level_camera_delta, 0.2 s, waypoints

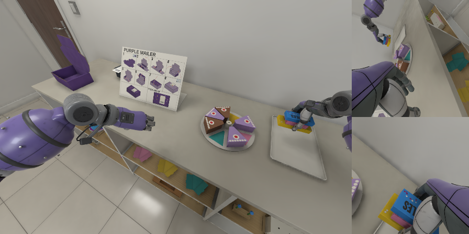R 500 402 360, 1 100 0, 40 -1 92, 50, tips 16 12 125, 21 77 125, 4 77 125, -12 77 122. L -136 395 328, 3 84 54, -100 -2 7, 34, tips 15 -22 124, 21 -71 125, 4 -71 125, -12 -71 121. Base. Head 0 46. Camera 523, 0 72 70, 100 0 0

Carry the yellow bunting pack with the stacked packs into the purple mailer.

R455499485499494501486t500512499i500494500m500496500r500498500 L500499493500500500501t500500500i500500500m500500500r500500500 E500500
